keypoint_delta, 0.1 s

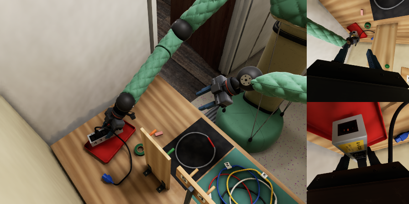R -283 1082 573, -55 77 -31, 49 0 -87, 50. L 156 812 561, -72 69 5, 6 13 -99, 56. Camera 1170, -4 82 57, 100 4 0

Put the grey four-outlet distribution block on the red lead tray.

R502528500505499489496498507 L500499500
